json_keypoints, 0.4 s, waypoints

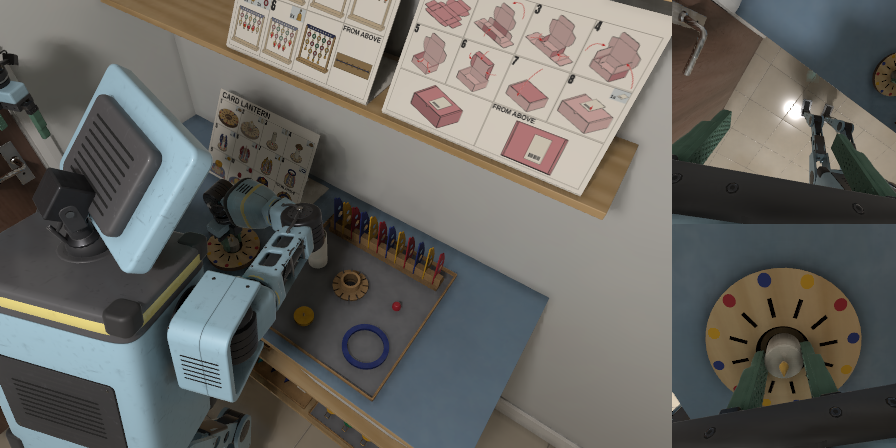R 478 -5 36, 0 1 -100, 93 -36 -1, 37. L 377 414 463, 0 1 -100, 0 -100 -1, 110. Base. Camera -287 -538 1157, 63 17 -76, 26 -97 0
{"right": {"points": [478.3, -5.6, 155.7, 451.6, 5.7, 35.8, 504.4, -14.7, 35.6]}, "left": {"points": [377.0, 412.6, 583.1, 377.0, 348.8, 462.4, 376.6, 478.8, 463.8]}, "base": [0.0, 0.0, 0.000]}

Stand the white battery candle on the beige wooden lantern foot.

{"right": {"points": [478.1, -5.2, 154.6, 446.6, 8.2, 34.7, 509.4, -16.6, 34.5]}, "left": {"points": [377.3, 412.7, 583.0, 377.3, 348.9, 462.3, 376.9, 478.9, 463.7]}, "base": [-0.1, 0.0, 0.000]}
